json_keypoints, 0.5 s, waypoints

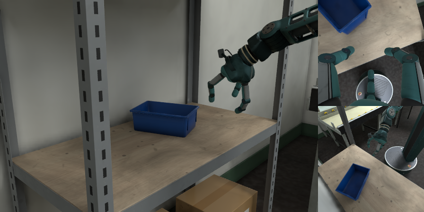R 470 339 147, 42 7 -91, -6 -99 -11, 81, tips 0 -54 153, 40 23 153, -40 23 153. Camera -471 597 389, 96 -4 -27, -4 -100 0
{"arm": {"points": [420.1, 330.3, 255.8, 473.4, 389.4, 152.7, 467.1, 289.2, 141.5], "thumb": [0.0, -54.1, 152.9], "index": [40.1, 23.2, 152.9], "middle": [-39.9, 23.1, 152.9]}}

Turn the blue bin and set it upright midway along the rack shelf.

{"arm": {"points": [423.7, 335.1, 253.5, 480.4, 389.0, 151.9, 473.3, 299.4, 140.8], "thumb": [0.0, -44.6, 152.4], "index": [37.9, 21.4, 152.9], "middle": [-37.7, 22.3, 152.9]}}
